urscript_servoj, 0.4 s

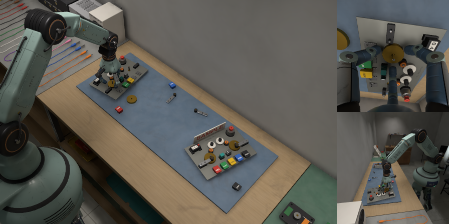R joints 75 47 88 8 44 -67, 137 -550 901, 1 1 -100, 97 -24 1, 52, tips 0 -34 147, 29 17 146, -30 17 147. Torso joints 310. Base. Camera -849 116 2085, 43 -47 -77, -72 -70 2
servoj([1.3116, 0.8245, 1.5381, 0.1446, 0.7634, -1.1759])
rq_move(161)
set_thumb([0.000, -0.034, 0.147])
set_index([0.029, 0.017, 0.146])
set_middle([-0.030, 0.017, 0.147])
set_torso([0.310])
set_base([0.000, 0.000, 0.0000])

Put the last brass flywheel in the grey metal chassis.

servoj([1.3933, 0.7500, 1.5647, 0.1466, 0.8188, -0.8376])
